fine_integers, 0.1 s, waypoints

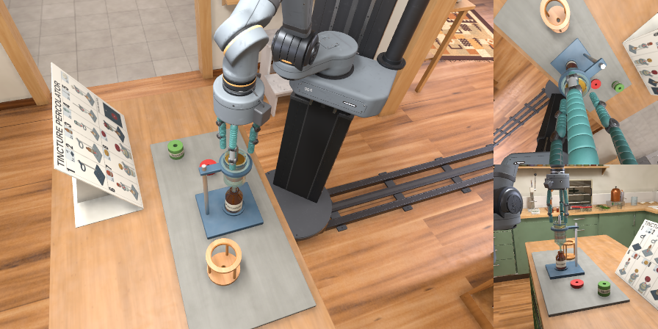R 516 -87 1119, 0 0 -100, 74 -67 0, 64. Camera 978 138 1723, -57 -24 -78, -45 89 6
51573,-8726,111945,28682,12729,-25,6365

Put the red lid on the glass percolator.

51490,-8712,111868,28757,12694,-48,6920
